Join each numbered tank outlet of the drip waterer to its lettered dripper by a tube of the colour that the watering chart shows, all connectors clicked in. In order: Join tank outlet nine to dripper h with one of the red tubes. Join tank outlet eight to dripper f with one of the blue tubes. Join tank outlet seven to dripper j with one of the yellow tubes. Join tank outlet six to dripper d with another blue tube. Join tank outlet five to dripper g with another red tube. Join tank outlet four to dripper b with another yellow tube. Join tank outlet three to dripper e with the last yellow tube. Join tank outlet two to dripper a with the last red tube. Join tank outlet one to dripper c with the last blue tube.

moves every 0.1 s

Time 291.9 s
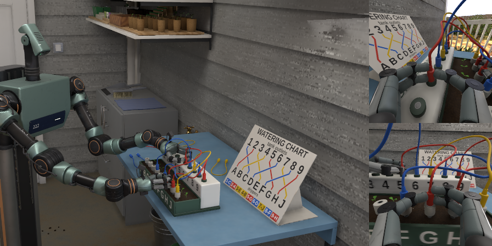C517 R490694674592493539539492408005t500488629i512509631m488511631e365683681 L507685705570518431429509430006t500513628i512491630m488490630e400698781

hold
R499501500t500513492i500489493 L499502501
R498499500t500508495i500494496m500492495 L498500501t500492495i500506496m500507496
R495498498t500498500i500505498m500503498 L495499505t500500499i500497499m500498499
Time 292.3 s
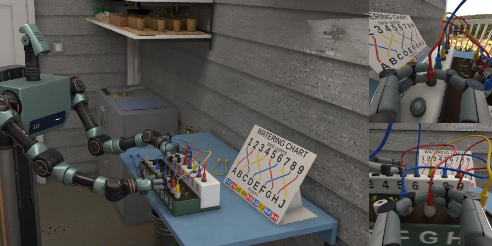C517 R490694673592493539539492408006t500487629i512509631m488511631e364684681 L507685705570518431429509430007t500513629i512490630m488489630e399698781

R489497495t500491500i500511499m500510499 L490498510501500500500t500506500i500491500m500492500
R482496492t500490500i500512500m500511499 L483496516t500507501i500491500m500491500
R476494491t500491500 L478494520t500506501i500492501m500493501
R469491488t500496501 L472494525i500497501
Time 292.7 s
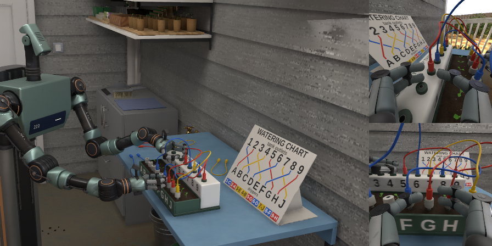C517 R483692670592493539538492408027t500477629i512521630m488522630e359690682 L501684711570519431429510430022t500520629i512481631m488481630e395702785

R464487486t500499500m500501500 L467495531t500501500i500499500
R459481485t500501500 L460496538
R460473489500497499500 L460494542499499502500
R474459503501492498500 L476489540500497509500
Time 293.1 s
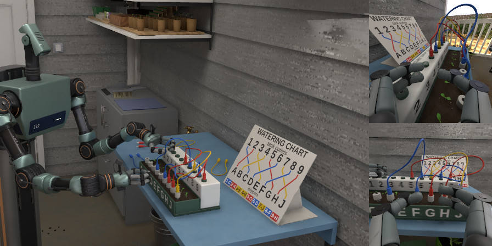C517 R467684665591493541541492409028t500477629i512522630m488522630e346699679 L485682727570520432430508429023t500521629i512481630m488481630e384709798

R490447517502488498500 L498483536500494516500
R502442525502486499500 L524482530500488522500
R504442527501486502500 L539487528500484526500
R503440527499486504500 L542495530501482527500
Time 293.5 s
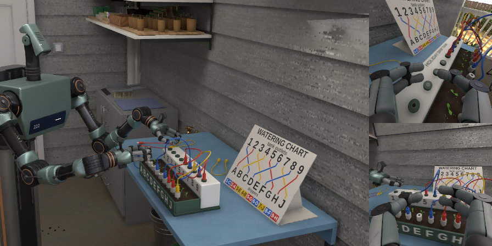C517 R468661675582493557557494418028t500477629i512522630m488522630e352694677 L496677740571543444443488419023t500521629i512481630m488481630e399704804

R502439528499486506500 L538504535502481528500
R502444528499488506500 L532515538504482528500
R503450527500490505500 L527522540505483528500
R502460522500492503500 L521526544505483528500
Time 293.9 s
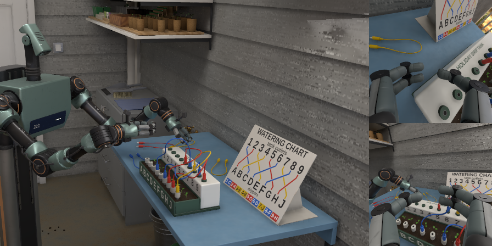C517 R469639687572499570570499428028t500477629i512522630m488522630e364681676 L509685756559572464473476407023t500521629i512481630m488481630e416691806

R500471516500494502500 L515526547504482527500
R499485508500497501500 L508525550505481526500
L502525551505480526500
R498499500 L496524552506480525500
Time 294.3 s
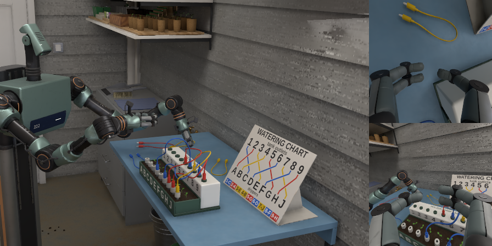C517 R470634690569500573573500431028t500477629i512522630m488522630e369676677 L513697777535592483508479403023t500521629i512481630m488481630e425681810

L491523553506479524500
L486520551506479523500
L485516545505482520500
L485511536505485516500
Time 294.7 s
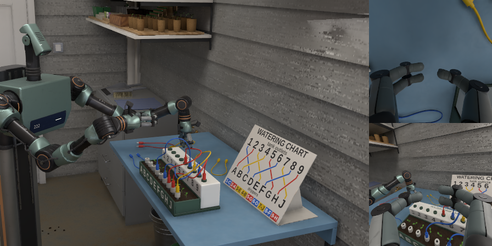C517 R470634690569500572572500431028t500477629i512522630m488522630e368676677 L507705797507600496539494408023t500521629i512481630m488481630e430675815

L488507525504489511500
L492503512502494506500
L496500504
hold
hold
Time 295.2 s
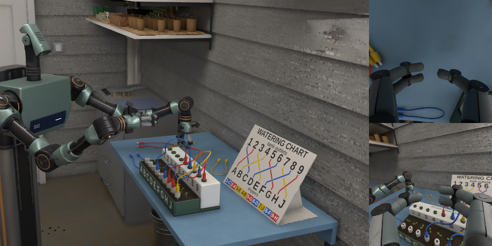C517 R470634690569500572572500431028t500477629i512522630m488522630e368676677 L505707802500600499546500411023t500521629i512481630m488481630e431673817

hold
hold
L499499499
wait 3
B498503500
B491512500
